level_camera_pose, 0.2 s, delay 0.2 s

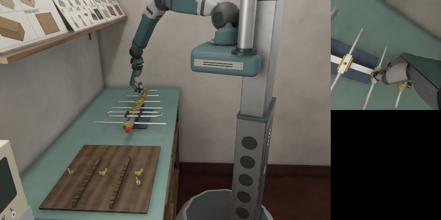R -149 524 1530, 55 80 -25, -72 60 33, 0, tips 46 34 122, 20 41 116, 6 44 74. Base. Camera 623, -1 39 92, 100 3 0
R463631633555580475428560533000t500500500i500500500m500500500 B500500500

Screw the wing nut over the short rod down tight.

R465633632536580452451560564000m499500500
